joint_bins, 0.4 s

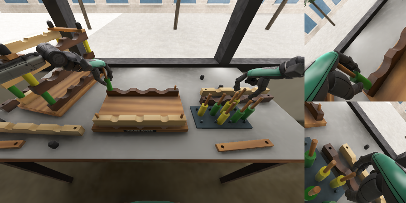R joints 127 82 -112 95 103 -54 -16, 562 -408 874, 0 0 -100, 90 43 0, 43, tips 15 17 124, 24 76 125, 6 76 125, -10 41 66, -22 39 59. L joints 94 62 -77 98 77 -48 13, 644 220 880, 16 -10 -98, -88 43 -18, 19, tips 16 -30 124, 23 -64 125, 6 -64 124, -10 -43 56, -22 -42 51. Torso joints 145. Base. Head 0 30. Camera 200 -1 1183, 70 0 -71, 0 -100 0

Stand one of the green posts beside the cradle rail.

127 126 127 126 129 129 128 115 128 128 128 128 128 128 128 128 128 128 128 128 128 128 128 129 127 120 126 127 135 129 12 128 128 128 128 128 128 128 128 128 128 128 128 128 128 128 128 128 128 128 128 128
